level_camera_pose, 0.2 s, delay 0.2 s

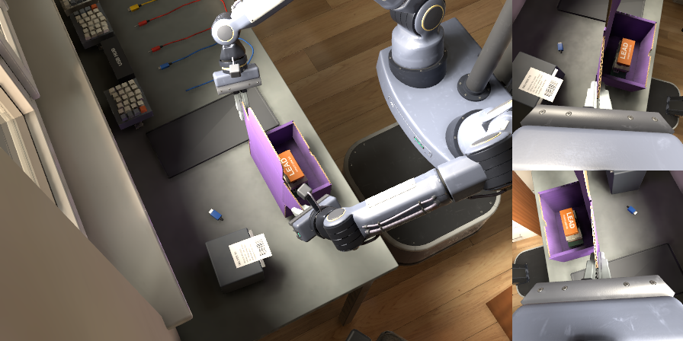R -84 1290 767, 15 79 -60, -97 0 -25, 2. L 45 1290 500, -38 78 49, 79 0 61, 2. Base. Camera 1431, -4 90 43, 100 4 0
R479823442515579440403500475002 L511823375462578549579500561002 B500500500

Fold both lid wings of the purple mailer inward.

R483823442497579438400500505004 L514823378450579535558500582004
